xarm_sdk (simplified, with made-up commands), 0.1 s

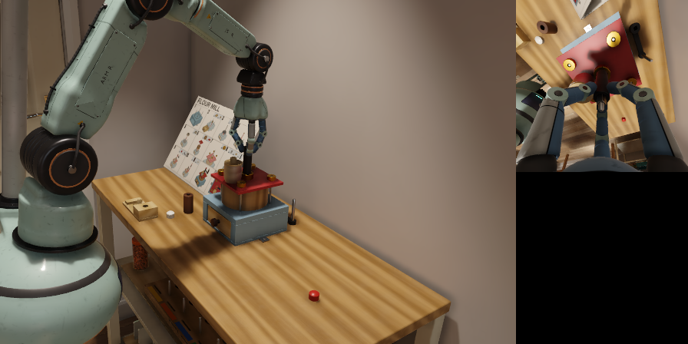R 481 64 239, -2 1 -100, 53 -85 -1, 18, tips 0 -17 146, 14 8 146, -15 9 146. Base. Camera -203 -941 641, 54 76 -36, 82 -57 5
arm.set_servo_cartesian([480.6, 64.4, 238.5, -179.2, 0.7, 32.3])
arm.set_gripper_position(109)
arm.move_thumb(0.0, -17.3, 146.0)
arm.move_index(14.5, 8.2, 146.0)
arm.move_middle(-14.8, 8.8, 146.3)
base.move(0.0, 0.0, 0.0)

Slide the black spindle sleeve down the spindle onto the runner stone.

arm.set_servo_cartesian([480.6, 64.4, 236.5, -179.2, 0.7, 32.3])
arm.set_gripper_position(21)
arm.move_thumb(0.0, -4.6, 140.0)
arm.move_index(-1.3, -1.0, 137.0)
arm.move_middle(1.8, 0.3, 137.3)
base.move(-0.1, 0.1, 0.0)
